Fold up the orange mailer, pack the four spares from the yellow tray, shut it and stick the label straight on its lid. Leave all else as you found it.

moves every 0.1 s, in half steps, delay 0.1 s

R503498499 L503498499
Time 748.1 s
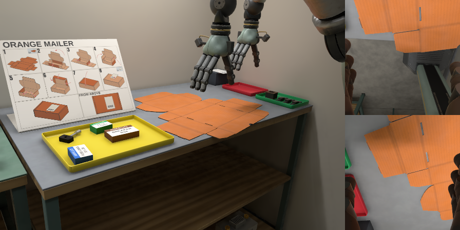C519 R578547550501600500421500438126t500425645i523574647m500574647r477574647e652458545 L535549473500600500580500561126t500576645i523426647m500426647r477426647e537452401

B498502499
B494509497
R504498498 B489518494
B483528490
B478536487
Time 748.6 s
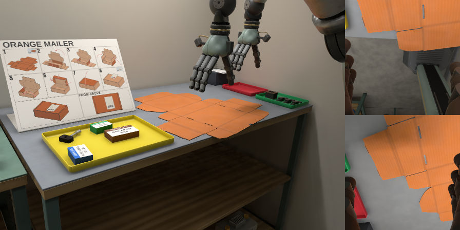C519 R578548544501600499420500440126t500425645i523574647m500574647r477574647e651457537 L534549468499600500581501559126t500576645i523426647m500426647r477426647e533452395

B474542485
B470548484
B468553482
B467555481
B466556480
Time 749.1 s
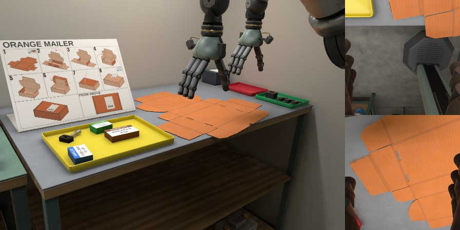C519 R572547517501600500416500446126t500425645i523574647m500574647r477574647e646458508 L523549444500600500585500553126t500576645i523426647m500426647r477426647e519452374

B465557480
B466555480
B468551482
B472546484
B475542486
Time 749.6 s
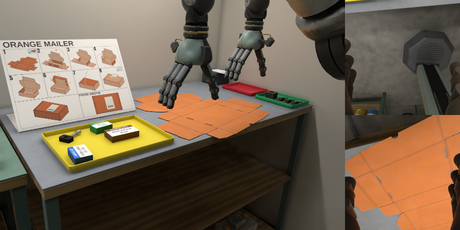C519 R566547493501600500413501451126t500425645i523574647m500574647r477574647e638458477 L512549424500600500588500548126t500576645i523426647m500426647r477426647e502452353

B479534488
B484526491
B489517494
B495508497
hold
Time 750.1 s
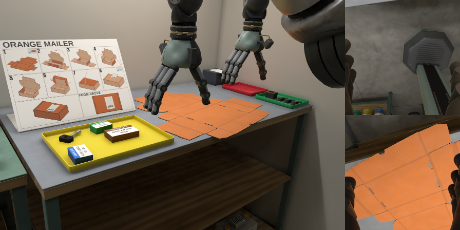C519 R562547482501600500411501454126t500425645i523574647m500574647r477574647e634458464 L506549414500600500589500545126t500576645i523426647m500426647r477426647e494451344

hold
hold
hold
hold
hold
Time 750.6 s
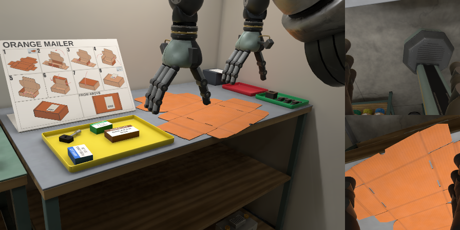C519 R562547483501600500411501454126t500425645i523574647m500574647r477574647e634458464 L506549415500600500589500545126t500576645i523426647m500426647r477426647e494452344

hold
hold
hold
L501498498
R502498497 L498496496502496501500
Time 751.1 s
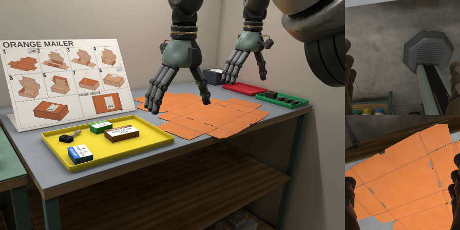C519 R562547483501600500411500454126t500425645i523574647m500574647r477574647e634458464 L506549415500600500589500545126t500576645i523426647m500426647r477426647e494452344

L493494496503494499500
L490494497505492499500e501500487
L485492498505488499500e501500482
L480490498507486500500e500502479
L479490497508484498500e498506476
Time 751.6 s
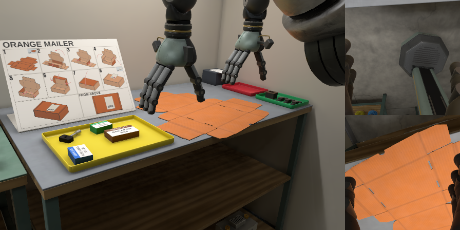C519 R562547483501600500411501454126t500425645i523574647m500574647r477574647e634458464 L502548415500600505585497553126t500576645i523426647m500426647r477426647e494452339

L475490495511480497500e499506469
L473488494511478497500e498510464
L472488493512476495500e497512461
L469490494513474494500e496516459
L469490494516474493500e497520457
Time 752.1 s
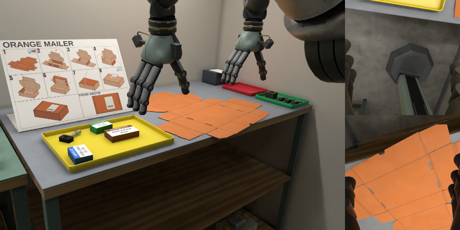C519 R562547483501600500411500454126t500425645i523574647m500574647r477574647e634458464 L493545413503598518569485571126t500576645i523426647m500426647r477426647e494456327

L467492493517472491500e498524455
L466494494518470489500e496528454
L470496496518470489500e494534458
L473498498517472487500e493538459
L474500501518472485500e494542462
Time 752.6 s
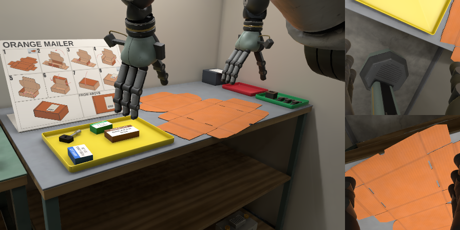C519 R562547483501600500411500454126t500425645i523574647m500574647r477574647e634458464 L483544413507593536545465582126t500576645i523426647m500426647r477426647e493465314

L475502504519472483500e491548463
L482506508520472481500e491552467
L486508513519472479500e490554473
L489510519519474479500e488558477
L492512526517478478500e483564486
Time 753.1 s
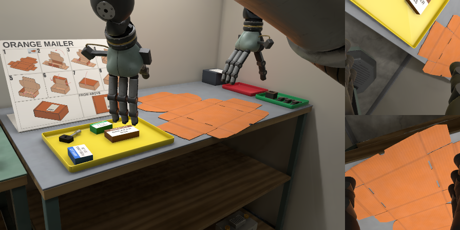C519 R562547483501600500411500454126t500425645i523574647m500574647r477574647e634458464 L477546416512583555514444581126t500576645i523426647m500426647r477426647e491479304

L499512530518480476500e485562494
L504512537517480475500e484562500
L510510543516482477500e482562508
L516510548514486476500e480558519
L520508553514488476500e480556523
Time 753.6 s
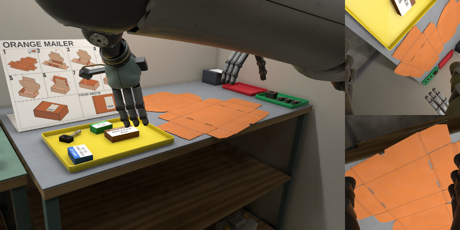C519 R562547483501600500411500454126t500425645i523574647m500574647r477574647e634458464 L478549427519570568488432573126t500576645i523426647m500426647r477426647e486495305

L524506558513490477500e480552530
L529500561510492478500e480542539
L532502560508494479500
L534498561508494482500
Re494502499 L537494560507496483500e483524546
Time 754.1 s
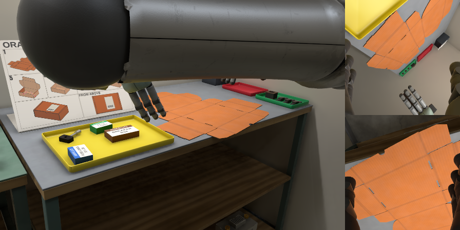C519 R562547483501600500411501454126t500425645i523574647m500574647r477574647e634458464 L486550445528557577467430564126t500576645i523426647m500426647r477426647e481506314

L538490561505498484500e483514550
L541486565505498484500e481506556
L540488562503498488500e487500555
L534488552501498491500e490496550
L533486547501500494500e491490548
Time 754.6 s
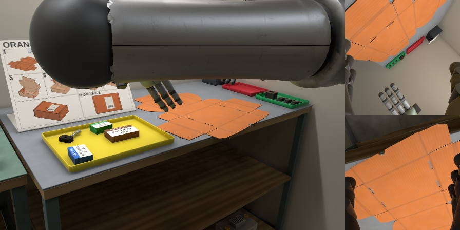C519 R562547483501600500411501454126t500425645i523574647m500574647r477574647e634458464 L494548461533552579458433561126t500576645i523426647m500426647r477426647e477508328

L532484544500500496500e491484548
Re496504500 L527484541500498496500e494480547
L525484537499498497500e495478541
L520484533e499474541
L516484528497498501500e500470537
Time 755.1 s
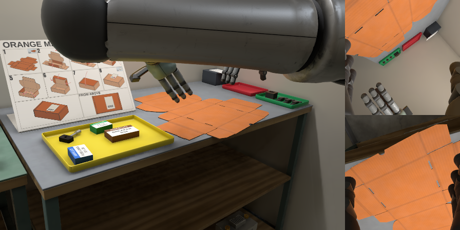C519 R562547483501600500411500454126t500425645i523574647m500574647r477574647e634458464 L501544472535550579456435561126t500576645i523426647m500426647r477426647e476502339

L513484526e500472532
L510486522499498502500e502472529
L507486520499496502500e503474527
L504486516499496502500e503476523
L504488514499498502500e502480520
